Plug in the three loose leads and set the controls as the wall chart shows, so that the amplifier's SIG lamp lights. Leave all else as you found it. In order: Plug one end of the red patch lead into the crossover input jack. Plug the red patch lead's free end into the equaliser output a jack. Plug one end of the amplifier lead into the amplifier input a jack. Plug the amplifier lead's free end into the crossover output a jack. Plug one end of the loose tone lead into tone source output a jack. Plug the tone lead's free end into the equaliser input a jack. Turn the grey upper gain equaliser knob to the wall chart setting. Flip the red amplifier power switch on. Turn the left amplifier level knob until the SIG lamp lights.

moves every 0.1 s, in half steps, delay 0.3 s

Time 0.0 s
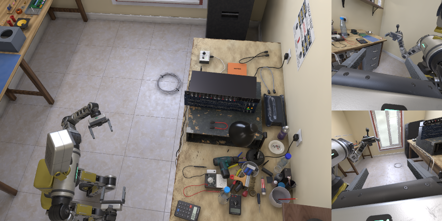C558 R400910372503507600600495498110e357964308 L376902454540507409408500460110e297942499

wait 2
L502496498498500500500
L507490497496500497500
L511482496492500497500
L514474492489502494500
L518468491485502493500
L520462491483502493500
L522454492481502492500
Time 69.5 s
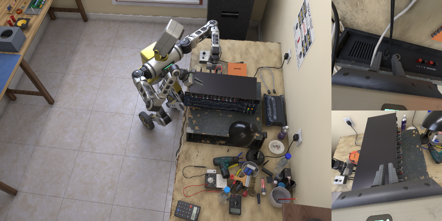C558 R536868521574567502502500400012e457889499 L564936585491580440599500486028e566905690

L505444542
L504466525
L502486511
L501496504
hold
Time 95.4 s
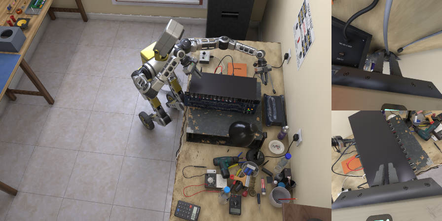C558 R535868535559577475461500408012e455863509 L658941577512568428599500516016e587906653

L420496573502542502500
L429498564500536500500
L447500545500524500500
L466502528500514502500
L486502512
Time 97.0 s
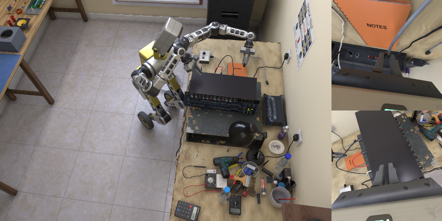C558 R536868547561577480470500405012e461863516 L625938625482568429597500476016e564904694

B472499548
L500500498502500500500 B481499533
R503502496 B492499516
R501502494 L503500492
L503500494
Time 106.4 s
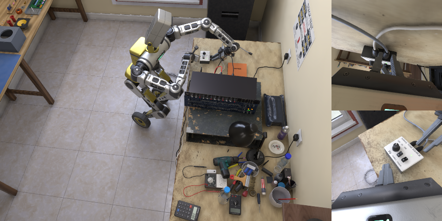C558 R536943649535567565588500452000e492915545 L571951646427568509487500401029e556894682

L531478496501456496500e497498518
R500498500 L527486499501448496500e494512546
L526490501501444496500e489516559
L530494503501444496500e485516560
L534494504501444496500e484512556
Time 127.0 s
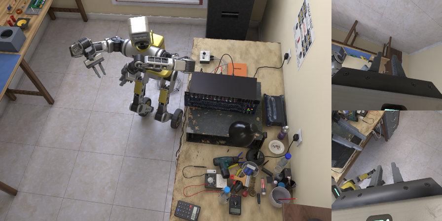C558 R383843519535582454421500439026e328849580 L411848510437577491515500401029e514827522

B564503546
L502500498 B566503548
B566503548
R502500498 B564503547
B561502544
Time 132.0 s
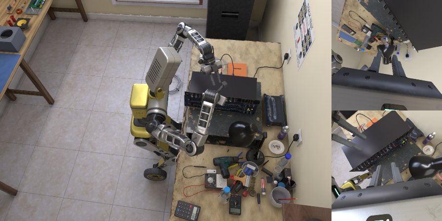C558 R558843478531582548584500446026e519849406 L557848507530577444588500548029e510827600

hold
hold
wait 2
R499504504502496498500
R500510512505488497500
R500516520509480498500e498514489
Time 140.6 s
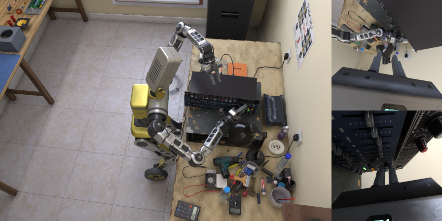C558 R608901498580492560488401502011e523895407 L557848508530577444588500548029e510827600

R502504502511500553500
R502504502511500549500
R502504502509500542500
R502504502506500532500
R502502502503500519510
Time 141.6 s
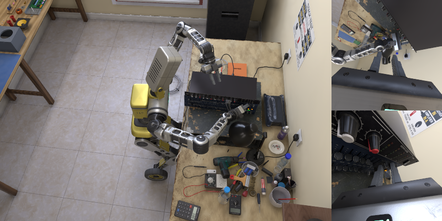C558 R608902498571535562550414491021e527857412 L557848508530577444588500548029e510827601

R500500500493500462500
R500500498493500452500e497582481
R502498498492500446500
R500496502492500446500
R500498500491500448500e492582501
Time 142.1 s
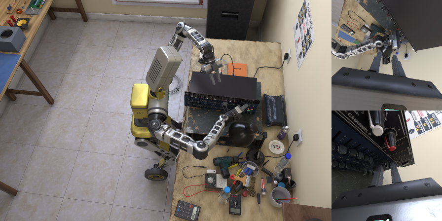C558 R608902498578517560524403496021e527872408 L557848508530577444588500548029e510827601

R500498500493500452500
R500498502491500458500
R502498502494500468500
R500498502497498481479
R500500502499498492500
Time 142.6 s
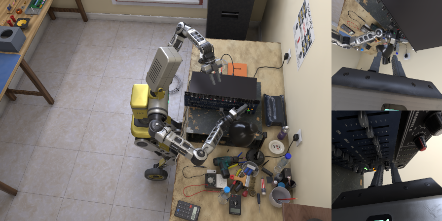C558 R609901498579485560478402505021e525892408 L557848508530577444588500548029e510827600

hold
hold
hold
R500502500501500506500
R502502500501500514500
R502502500503500527500
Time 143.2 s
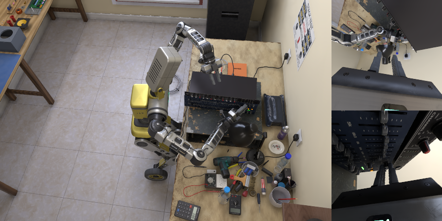C558 R609901498577479561470405505011e525894409 L557848508530577444588500548029e510827600

R502502500507500538500
R502502500508500546500
R502502500509500552500
R502504500510500555500
R502504502511500551500
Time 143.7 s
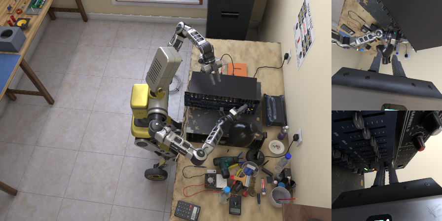C558 R609901498580499560498400501011e526885407 L557848508530577444588500548029e510827600

R500504502510500547500
R500504502507500542500
R500502502504502531500
R500502500505502519510
hold
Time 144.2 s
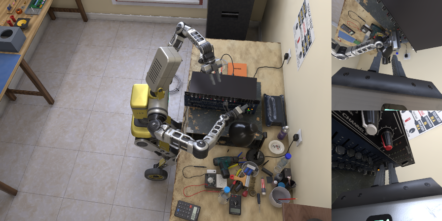C558 R608901498573530561543410493011e527861410 L557848508530577444588500548029e510827600

R500498498
R498498500499500494500
R500498500497500485500
R502498500495498473500
R502500500493498462500
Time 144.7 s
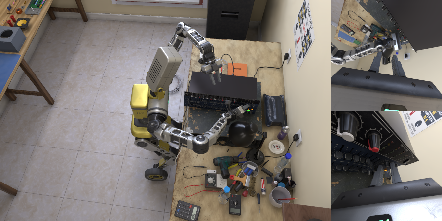C558 R608902498572534561549413491021e527858412 L557848508530577444588500548029e510827600

R500500498493500452500
R500496498492502446500
R500498498492500446500
R500498500491500448500
R500500500491500452500
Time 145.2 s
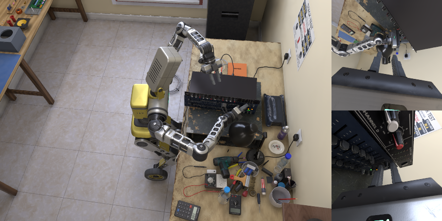C558 R608901498580510560514401498021e526878407 L557848508530577444588500548029e510827600

R499498504491500458500
R502498502496500469500
R502498502497498481479
R500500502498498491500
hold
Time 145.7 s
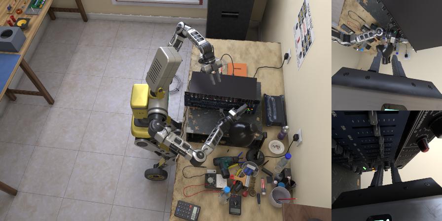C558 R609901498578482560473404505021e524896409 L557848508530577444588500548029e510827600

hold
hold
R500502500501500506500
R500502500502500513500
R500502500502500509500
hold
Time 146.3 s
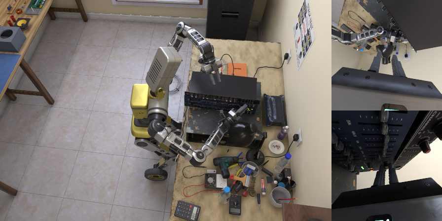C558 R609901498577480560471404506011e524897409 L557848508530577444588500548029e510827600

hold
R500502500503500519500
R500502500507500538500
R500502502507500548500
R500502502509500552500e516398499
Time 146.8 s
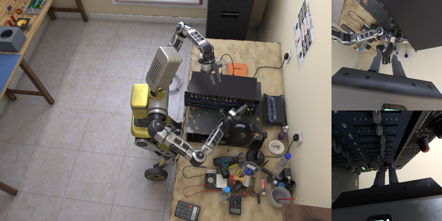C558 R609901498579486560480402504011e524894408 L557848508530577444588500548029e510827600

R500502502511498553500
R500504502511498551500
R500502502509500548500
R500502502509500542500
R500502502507500530500
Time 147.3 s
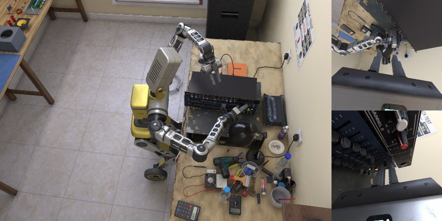C558 R609901498577519560527404496011e527870408 L557848508530577444588500548029e510828600

R500500502505500517510
R498500502502500509500
R498498500
R497498495
R495500493
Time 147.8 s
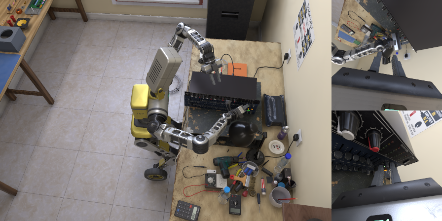C558 R608902498571535562550414491021e527857412 L557848508530577444588500548029e510828600

R487502492503502496500
R482504489506502491500
R479506484510504481500
R477506482515506474500
R479504484523506472500
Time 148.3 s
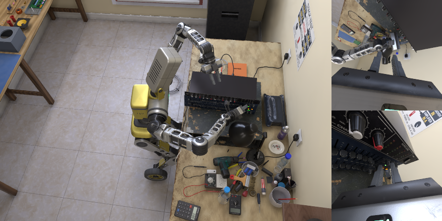C558 R606902497572532562548413489021e525860408 L557848508530577444588500548029e510828600

R482502485533508476500
R488504488538508493500
R491504492543504510500
R494502499547500521500
R496504501548498527500
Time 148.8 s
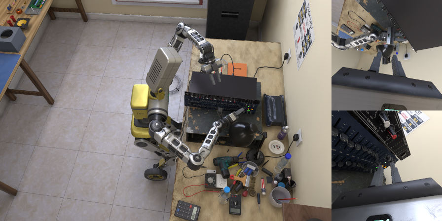C558 R600903492580503560530411465021e518891399 L557848508530577444588500548029e510828600

R495504503547498531500
R496504501547498531500
R496504501544498528500
R496504501538500525500
R498502502527500517500
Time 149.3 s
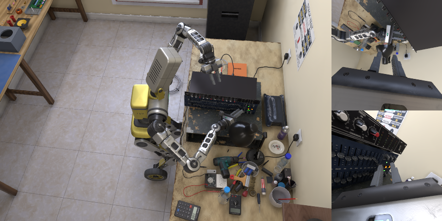C558 R599904492580496560548444432021e514905400 L557848508530577444588500548029e510828600

R500502500515500509500
R500500500505500505500
hold
hold
hold
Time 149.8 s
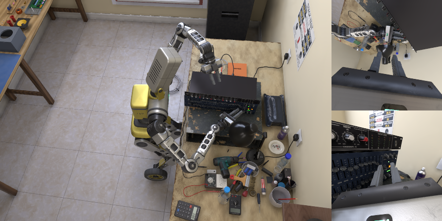C558 R598905492580494559555468423021e512910401 L557848508530577444588500548029e510828600

hold
R491502492
R479502484
R461502470
R444504459
R434504451502498498500
R430506449502496500500
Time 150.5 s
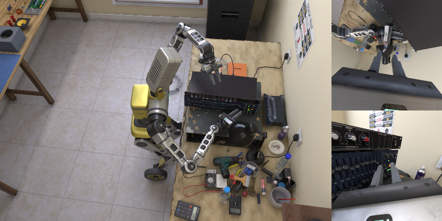C558 R595905490580495559555468423021e508909397 L557848508530577444588500548029e510828600

R434510449504490503500
R442512451507480507500
R451518455510470514500
R459522458511464516500
R464526455513460519500
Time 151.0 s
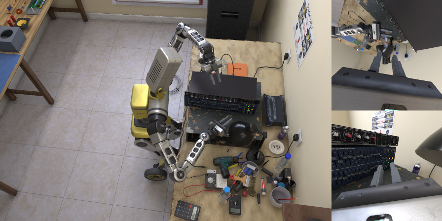C558 R577907477577494564560470425021e487909385 L557848508530577444588500548029e510828600

R458526450516454523500e463516501
R453526445518448524500e487496496
R452524442518446524500e504494499
R454524443516446523500
R459524444514448523500
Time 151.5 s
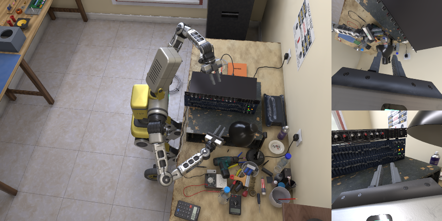C558 R565913464549497587587492451021e473915385 L557848508530577444588500548029e510828600

R476530453505456519540
R499540471490470510540
R524550490473482501537
R548558503459492492500
R561562509452500487500
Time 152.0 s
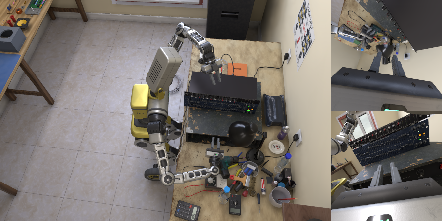C558 R556921449508494600599514493048e482915387 L557848508530577444588500548029e510828600

R565562510452502487500
R565554510457502488540
R563542510469502490500
R563530510481502494500
R565520512490502498500
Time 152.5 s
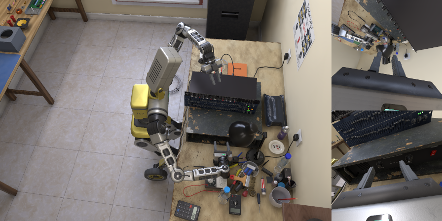C558 R570937450504532595600504494084e497913393 L557848508530577444588500548029e510828600

R563512512
R559510511
R549508509
R533506508
R518504503
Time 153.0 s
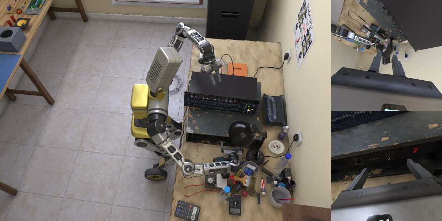C558 R587944453506543590600501493110e514911405 L557848508530577444588500548029e510828600

hold
hold
hold
hold
hold
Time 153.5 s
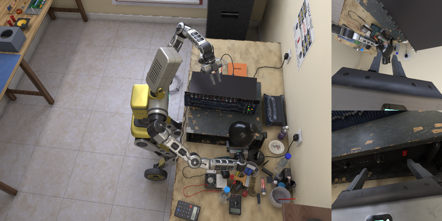C558 R593945454506543590600500493110e519910410 L557848508530577444588500548029e510828600

R501500506
R502502513
R500506520498500500500
R501508527
R503506529
R503504527500502498500
R502502523
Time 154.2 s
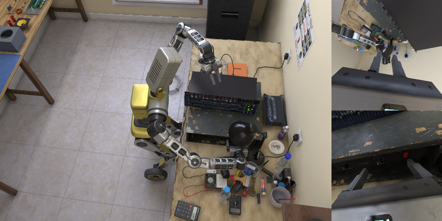C558 R593946458506544590600500493110e519911411 L557848508530577444588500548029e510828600

R501500518
R501500516
R503500517
R501500514
hold
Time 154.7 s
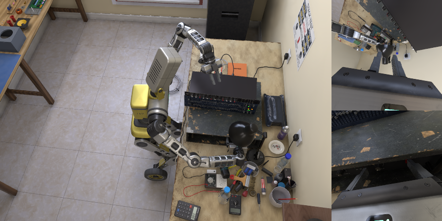C558 R594946464508544590600499492109e518912412 L557848508530577444588500548029e510828600

R497502514
hold
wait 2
R493502507
R492500499500492502500
R491496482
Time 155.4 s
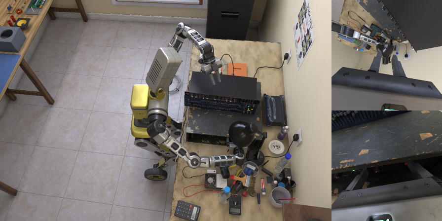C558 R595946464510544589599499490109e518912411 L557848508530577444588500548029e510828600

R488494465500494502460
R478492453500496502460
R467490457500496502460
R453490467500496500460
R441490477502498500460
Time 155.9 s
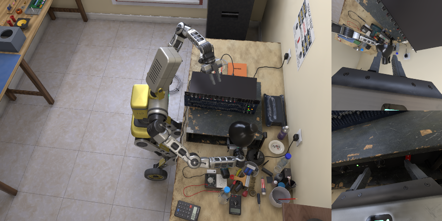C558 R591945458506544590600500494070e517911409 L557848508530577444588500548029e510828600

R434492484500500498500
R428492491499500494500
R428494503498502487500
R430496514496502479500
R431498524493502470500
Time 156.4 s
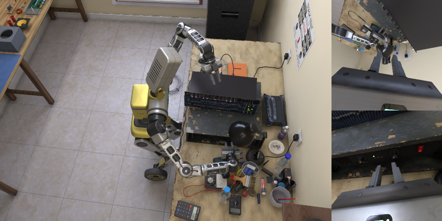C558 R575943452506545589600498495028e501913395 L557848508530577444588500548029e510828600

R431500530494504464500
R437500531494504464500
R446500527496502469500
R464500520498500479500
R477500512498500487500
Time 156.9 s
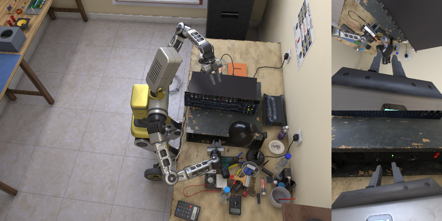C558 R557942458522546586595471492028e479909383 L557848508530577444588500548029e510828600

hold
hold
R500500500500500500500
hold
hold
